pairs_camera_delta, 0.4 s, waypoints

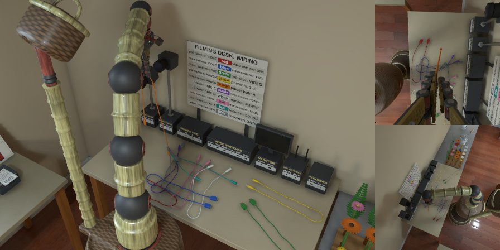R -181 -233 1649, 1 78 63, 46 -56 69, 3. Base. Camera 2271, -1 -78 -63

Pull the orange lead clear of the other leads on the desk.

position x=-1 y=+47 z=-22 grip=-3 | base forward=+0 left=+0 turn_left=+0.0
